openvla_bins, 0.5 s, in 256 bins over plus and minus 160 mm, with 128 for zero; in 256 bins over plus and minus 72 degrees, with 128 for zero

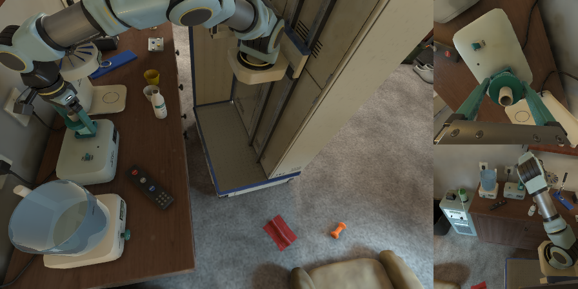R -406 -60 623, -5 54 84, -92 -35 17, 71. Camera 627, 5 -54 -84

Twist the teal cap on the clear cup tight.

129 117 111 126 118 134 254
